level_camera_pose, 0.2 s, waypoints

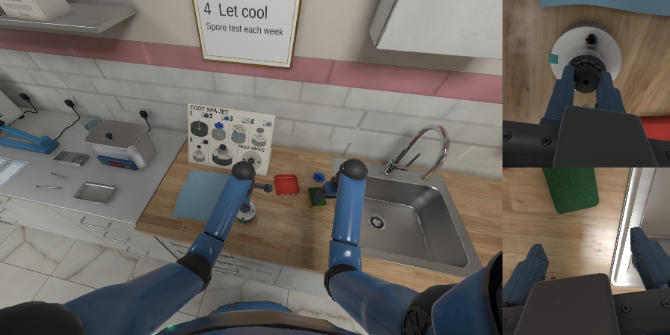R 313 726 406, -1 100 8, 100 1 4, 94. L -25 754 403, 0 100 1, 22 -1 98, 27. Base. Camera 840, 0 78 62, 100 0 0
R578681351499600508600501504094 L494689351500600501522499598027 B500500500

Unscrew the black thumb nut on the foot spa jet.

R578682352 L494690351500600501473500596000
